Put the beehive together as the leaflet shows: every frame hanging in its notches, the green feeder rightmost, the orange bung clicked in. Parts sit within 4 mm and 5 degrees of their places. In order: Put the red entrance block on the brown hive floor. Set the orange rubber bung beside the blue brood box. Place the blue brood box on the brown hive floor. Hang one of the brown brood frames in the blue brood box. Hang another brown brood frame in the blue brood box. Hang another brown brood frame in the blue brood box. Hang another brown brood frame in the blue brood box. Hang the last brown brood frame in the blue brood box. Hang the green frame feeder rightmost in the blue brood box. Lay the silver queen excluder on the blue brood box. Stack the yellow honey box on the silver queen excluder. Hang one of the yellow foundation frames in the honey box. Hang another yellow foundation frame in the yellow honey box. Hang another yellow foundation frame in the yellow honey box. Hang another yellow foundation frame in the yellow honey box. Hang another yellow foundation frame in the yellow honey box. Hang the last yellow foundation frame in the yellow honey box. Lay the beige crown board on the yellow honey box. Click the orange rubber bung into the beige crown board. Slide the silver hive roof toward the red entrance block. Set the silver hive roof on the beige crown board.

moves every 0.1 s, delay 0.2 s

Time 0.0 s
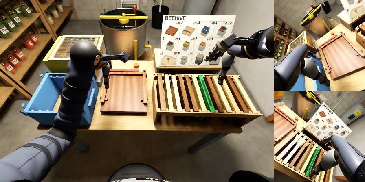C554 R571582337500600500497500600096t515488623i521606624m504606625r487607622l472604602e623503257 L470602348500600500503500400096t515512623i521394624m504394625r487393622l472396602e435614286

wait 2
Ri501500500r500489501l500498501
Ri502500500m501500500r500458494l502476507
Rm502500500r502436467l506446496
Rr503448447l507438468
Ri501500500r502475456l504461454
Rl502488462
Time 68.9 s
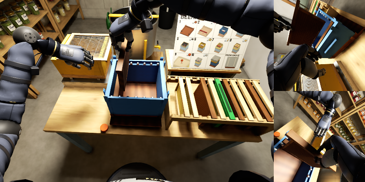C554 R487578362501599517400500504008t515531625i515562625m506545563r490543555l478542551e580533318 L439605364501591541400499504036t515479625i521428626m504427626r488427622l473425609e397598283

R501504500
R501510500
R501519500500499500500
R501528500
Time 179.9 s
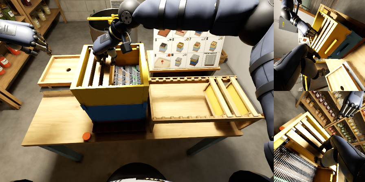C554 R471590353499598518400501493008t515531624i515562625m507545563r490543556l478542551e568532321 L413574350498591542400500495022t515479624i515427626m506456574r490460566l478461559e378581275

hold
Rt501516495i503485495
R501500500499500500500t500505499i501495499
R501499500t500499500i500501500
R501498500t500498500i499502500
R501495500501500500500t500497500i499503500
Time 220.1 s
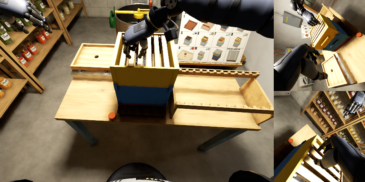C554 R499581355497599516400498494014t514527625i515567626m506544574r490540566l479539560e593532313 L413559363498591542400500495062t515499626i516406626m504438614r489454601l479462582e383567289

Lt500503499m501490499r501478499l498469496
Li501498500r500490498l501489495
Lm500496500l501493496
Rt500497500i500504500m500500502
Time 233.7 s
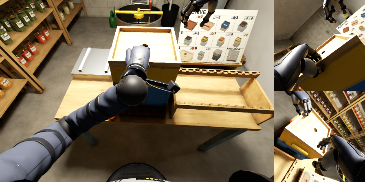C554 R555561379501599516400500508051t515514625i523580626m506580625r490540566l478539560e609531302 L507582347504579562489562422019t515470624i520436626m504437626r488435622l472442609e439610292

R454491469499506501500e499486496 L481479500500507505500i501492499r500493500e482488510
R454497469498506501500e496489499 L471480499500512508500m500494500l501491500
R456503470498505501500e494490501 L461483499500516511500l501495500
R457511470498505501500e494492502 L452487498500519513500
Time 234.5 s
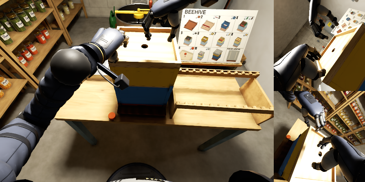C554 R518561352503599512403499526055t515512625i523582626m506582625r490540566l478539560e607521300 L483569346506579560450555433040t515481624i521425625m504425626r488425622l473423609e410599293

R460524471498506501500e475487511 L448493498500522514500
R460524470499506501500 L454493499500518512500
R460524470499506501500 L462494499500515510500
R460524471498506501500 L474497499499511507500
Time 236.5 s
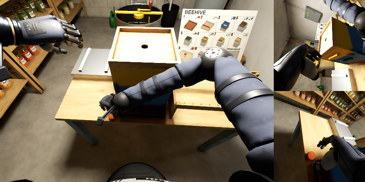C554 R466650327501600500425500566055t515512625i523582626m506582625r490540566l478539560e557566322 L446564344508582557408528472040t515481624i521425625m504426626r488425622l473423609e375579269

R500513508e497508497
R500505505
R500501501
hold
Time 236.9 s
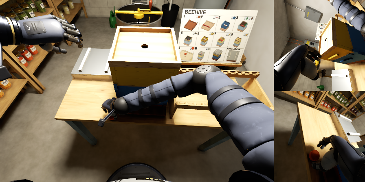C554 R465661331501600499427501568055t515512625i523582626m506582625r490540566l478539560e555576319 L446564344508582557408528472040t515481624i521425625m504426626r488425622l473423609e375579269

hold
R500503501
R500506501
R500511500
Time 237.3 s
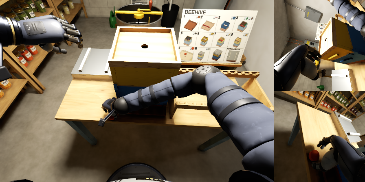C554 R465662331500600499427501568055t515512625i523582626m506582625r490540566l478539560e555576319 L446564344508582557408529472040t515481624i521425625m504426626r488425622l473423609e375579269

R500514501501500501500t500506500i500497500m500496500
R500512501t500507500i500496500m500495500
R501508501m500495500
Rt500505500i500495500m500495500
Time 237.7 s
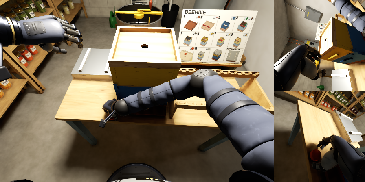C554 R465666332500600500427500568054t515513625i523582626m506582625r490540566l478539560e555579317 L446564344508582557408529472040t515481624i521425625m504426626r488425622l473423609e375579269

R500501500t500504500i500494500m500495500
Rt500504500i500494500m500495500
Rt500505500i500493500m500495500
Rt500500499i500498500m500498500
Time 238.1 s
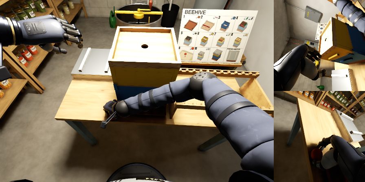C554 R465668332500600500427500568040t515520625i523576626m506575625r490540566l478539560e555581317 L446564344508582557408529472040t515481624i521425625m504426626r488425622l473423609e375579269

Rt501512497i500493498m500495498r500500499l501500499
R500497499t502524493i499488497m500490496r500500497l501500497
R500492499t503533489i498484495m499486494
R500484497i498484496m499487496r500500497l501500497e502488505
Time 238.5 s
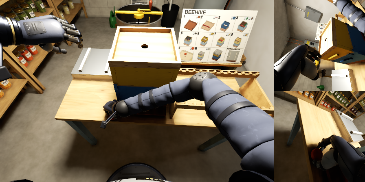C554 R465668332500600500427500568036t515521624i524572626m506572625r490540566l479539559e555581317 L446564344508582557408529472040t515481624i521425625m504426626r488425622l473423609e375579269

R501477493i498483496m499486496r500500497l501500497e504485506
R504469486500498500500t503531490r500500497e509480507
R508462482500496500500m500486495r500500497l500500498e514474508
R512456480500495500500r500500497l500500498e517469508
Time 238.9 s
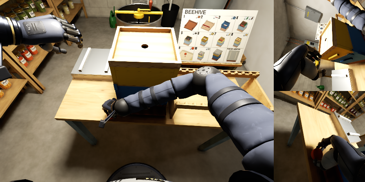C554 R466660330499600500427499568034t515523624i524572626m506571625r490540562l480539555e556577318 L446564344508582557408529472040t515481624i521425625m504426626r488425622l473423609e375579269

R515453480500494499500
R516451479499493499500r500501498l500501498
R516451480499492500500e521460503
R517451482500492500500
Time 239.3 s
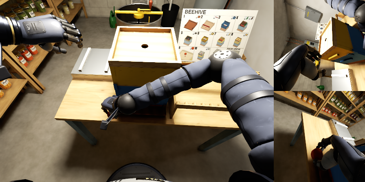C554 R471641321500600501421499562034t515523624i524572626m506571625r491540559l479539553e563564322 L446564344508582557408529472040t515481624i521425625m504426626r488425622l473423609e375579270

R517451485500492499500r499501499l500501499
R518451496499491499500
R519452507499490499500e527450489
R519452516499489500500r500501499l500501499e528449484
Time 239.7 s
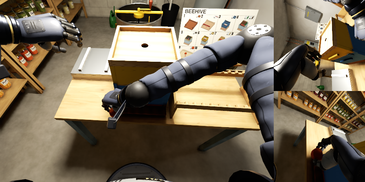C554 R478618314500600501415499552034t515523624i524572626m506571625r490541557l479540552e573547322 L446563344508582557408529472040t515481624i521425625m504426626r488425622l473423609e375579270

R520452521499489500500e528454480
R520452524500489500500e527466479
R519452525500489500500e526479482
R519453524500489500500
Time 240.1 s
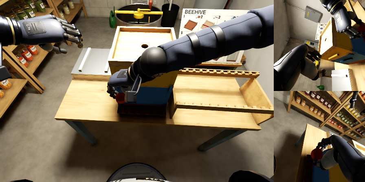C554 R487598321500600500407500538034t515523624i524572626m506571625r490542556l478542551e585527315 L446564344508582557408529472040t515481624i521425625m504426626r488425622l473423609e375579270

R520454523500489500500
R522457523499490500500
R525463524499491499500
R532476526500494499500
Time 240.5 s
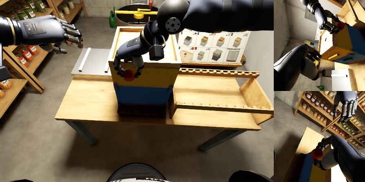C554 R496578332499600501402499522034t515523624i524572626m506571625r490542556l478542551e596522308 L446564344508582557408529472040t515481624i521425625m504426626r488425622l473423609e375579269

R538489528500496500500e518510491
R542498530e518512491
R542501529e516512492
R533503522e511508494
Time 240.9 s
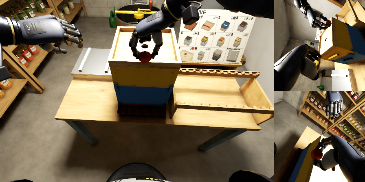C554 R510569344499600500401499514034t515523624i524572626m506571625r490542556l478542551e603526305 L446564344508582557408529472040t515481624i521425625m504426626r488425622l473423609e375579270

R521502514
R509501507
hold
R500500500
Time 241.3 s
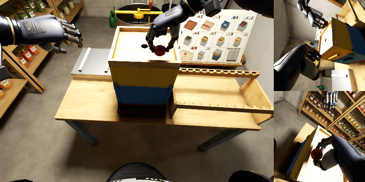C554 R523570352499600500401499514034t515523624i524572626m506571625r490542556l478542551e608530302 L446564344508582557408528472040t515481624i521425625m504426626r488425622l473423609e375579270

hold
Ri497482495r500501499 B501500501
B510500505
B524500512
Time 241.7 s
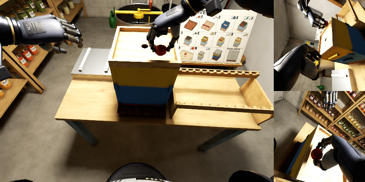C554 R523570352499600500401499514034t515523624i524572626m506571625r490542556l478542551e608530302 L446564344508582557408528472040t515481624i521425625m504426626r488425622l473423609e375579270

B538501519
B546501523
B545501521
L499500500 B535501517
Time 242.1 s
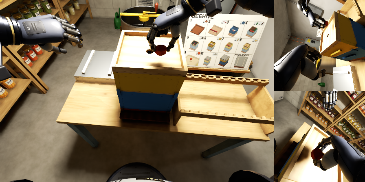C554 R523570353499600501401499514034t515523624i524572626m506571625r490543556l478542551e609530299 L446563344508582557408528472040t515481624i521425625m504426626r488425622l473423609e375579269

L501497495 B520500510
L501496492
hold
hold
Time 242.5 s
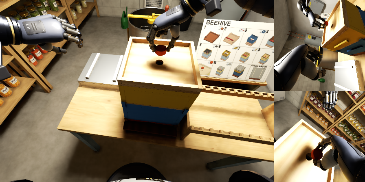C554 R523571352500600499401500514034t515523624i524572626m506571625r490543556l478542551e609530300 L447564344508582556408529471040t515481624i521425625m504426626r488425622l473423609e375579267

hold
hold
hold
hold
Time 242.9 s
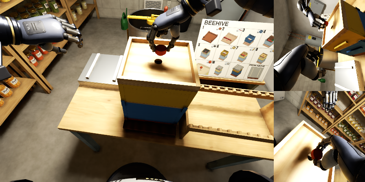C554 R523570352499600500401499514034t515523624i524572626m506571625r490543556l478542551e608530302 L446564344508582557408528472040t515481624i521425625m504426626r488425622l473423609e375579270

L502499497
R500502499 L508499499
R499506500 L516500500
R499510500 L526500498
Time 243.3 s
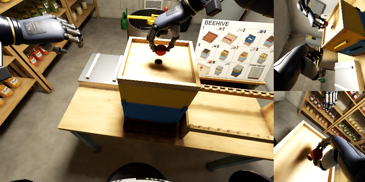C554 R523570352499600500401499514034t515523624i524572626m506571625r490543556l478542551e608530303 L447564344508582557408529472040t515481624i521425625m504426626r488425622l473423609e375579270

R500511499 L532499496
R501510498 L529498496
R501508499 L521499497
L510499499
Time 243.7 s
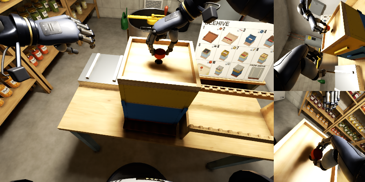C554 R523574352500600500401500514034t515523624i524572626m506571625r490543556l478542551e609531302 L458563343508582557408528472040t515481624i521425625m504426626r488425622l473423609e379580277

R499501500 L502500500
hold
hold
R500502500501500500500
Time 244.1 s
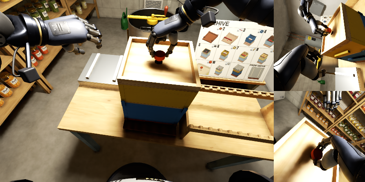C554 R523576352499600500401499514034t515523624i524572626m506571625r490543556l478542551e609532302 L462563342508582557408528472040t515481624i521425625m504426626r488425622l473423609e382580281

R500504501502500500500
R501507502502500501500
R501508501502500501500
R501508500
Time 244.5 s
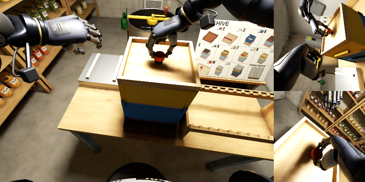C554 R523577352499600502401499514034t515523624i524572626m506571625r490543556l478542551e609533302 L462563342508582557408529472040t515481624i521425625m504426626r488425622l473423609e382580281

R500508500
R500507501
R500507500
R500506500
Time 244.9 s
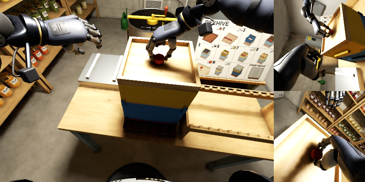C554 R523581353499600503401498514034t515523624i524572626m506571625r490543556l478542551e610535302 L462563342508582557408529472040t515481624i521425625m504426626r488425622l473423609e382580281

R500506500
R500506499
R500506499
hold
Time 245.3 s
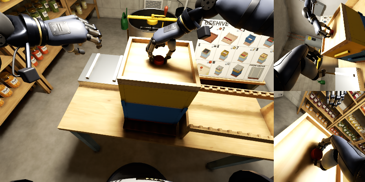C554 R523582353498600504401498514034t515523624i524572625m505571625r490543556l478542551e610536303 L462563342508582557408529472040t515481624i521425625m504426626r488425622l473423609e382580282

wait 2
R500504500
R500502500e499496500
R500500500
R500499500
R500498500
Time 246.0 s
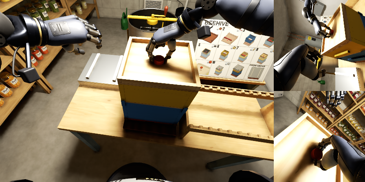C554 R523582353498600503401498514034t515523624i524572625m505571625r490543556l478542551e610535302 L462563342508582557408529472040t515481624i521425625m504426626r488425622l473423609e382580281

R500497499
hold
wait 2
L500505502
Rt502523494i498486497m501490497 L501513507501500500500
